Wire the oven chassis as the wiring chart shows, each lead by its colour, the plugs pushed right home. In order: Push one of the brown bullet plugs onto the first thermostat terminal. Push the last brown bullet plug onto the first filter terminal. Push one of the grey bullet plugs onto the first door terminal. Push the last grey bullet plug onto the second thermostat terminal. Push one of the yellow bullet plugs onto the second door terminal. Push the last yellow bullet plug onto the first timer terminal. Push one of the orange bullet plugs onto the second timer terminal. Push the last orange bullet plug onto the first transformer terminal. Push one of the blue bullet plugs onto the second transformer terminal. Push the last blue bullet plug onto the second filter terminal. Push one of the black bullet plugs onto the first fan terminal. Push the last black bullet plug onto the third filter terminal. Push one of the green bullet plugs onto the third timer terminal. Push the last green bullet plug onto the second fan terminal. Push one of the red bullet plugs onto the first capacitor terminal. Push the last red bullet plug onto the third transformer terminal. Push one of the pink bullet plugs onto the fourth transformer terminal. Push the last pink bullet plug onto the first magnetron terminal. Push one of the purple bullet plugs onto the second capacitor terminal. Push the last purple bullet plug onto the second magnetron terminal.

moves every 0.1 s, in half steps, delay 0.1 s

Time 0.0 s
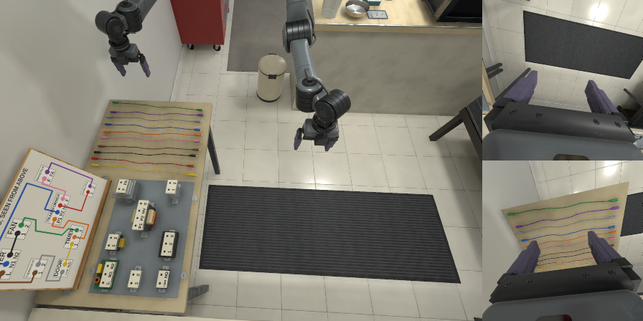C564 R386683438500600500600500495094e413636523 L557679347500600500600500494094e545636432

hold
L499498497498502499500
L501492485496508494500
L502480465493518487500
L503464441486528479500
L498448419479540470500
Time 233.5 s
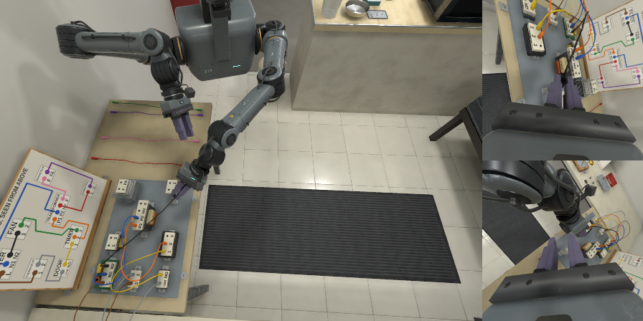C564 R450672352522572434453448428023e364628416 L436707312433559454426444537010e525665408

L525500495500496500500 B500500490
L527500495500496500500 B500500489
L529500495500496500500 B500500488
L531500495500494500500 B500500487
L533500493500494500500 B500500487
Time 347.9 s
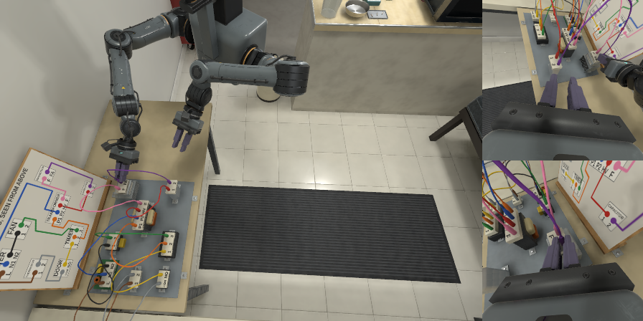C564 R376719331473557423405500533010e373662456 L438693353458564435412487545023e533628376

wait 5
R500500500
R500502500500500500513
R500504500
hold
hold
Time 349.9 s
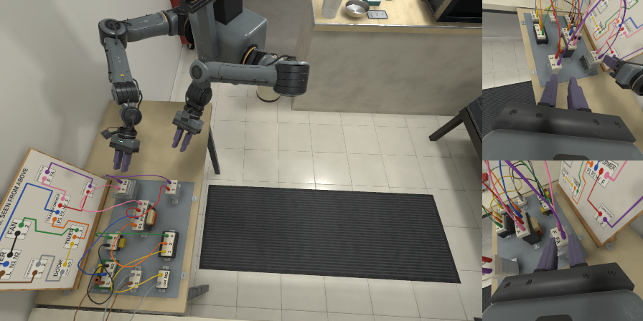C564 R379709341473558423405500533023e369654462 L438693353458564435412487545023e533628376

R521442564500498500500 L504500499
R512438552501492499500 L520498492499502496500
R502438537500486497500 L538498485497506494500
R486464514497478497500e470494549 L551498481496506493500
R473494496496470499500 L555498479496506490500
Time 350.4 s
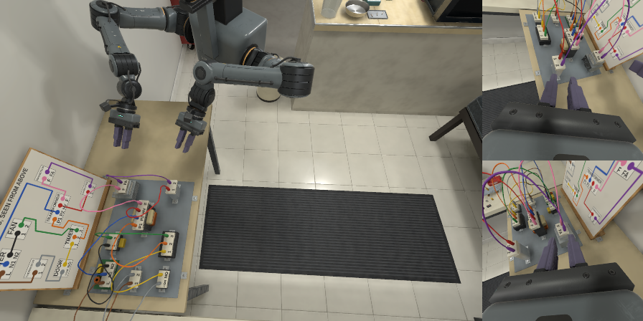C564 R383691356480557420403501525023e361644478 L444693351458564436413490548023e542632375

R465506493493468501500 L555500479496504490500
R463504497490468501500 L554500481494502491500e554524506
R472498503493474501500 L545502483496502493500e544520507
R484490507494482500500 L534502489497502494500
R493492504497490500500 L518502493499500496500
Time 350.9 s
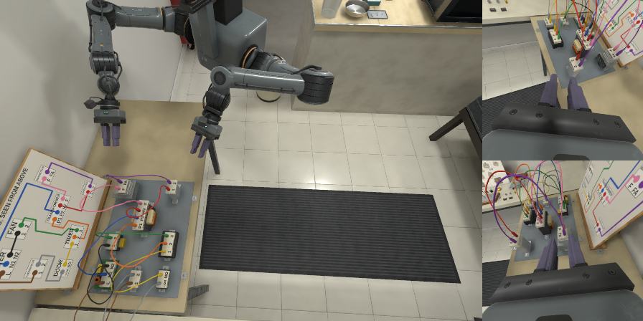C564 R375691356500553415400501500023e353650487 L457693346460564435414499551023e554638376

L506500497
hold
R500500500
hold
hold
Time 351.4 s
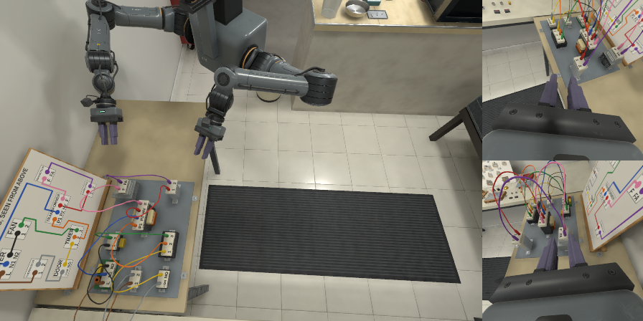C564 R374690356504552414400500496023e352651489 L459693345462565434414501551023e556639376

hold
hold
hold
hold
hold
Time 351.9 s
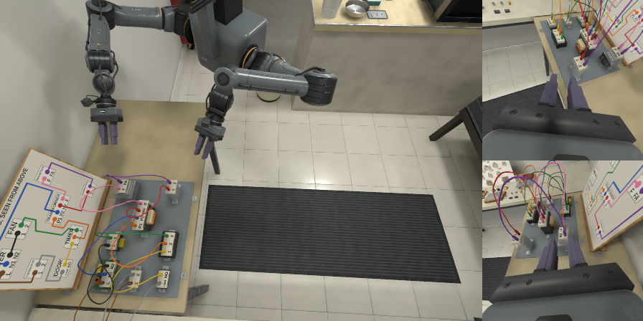C564 R374690356504552414400501496023e352651489 L459693345462565434414501551023e556639376

done
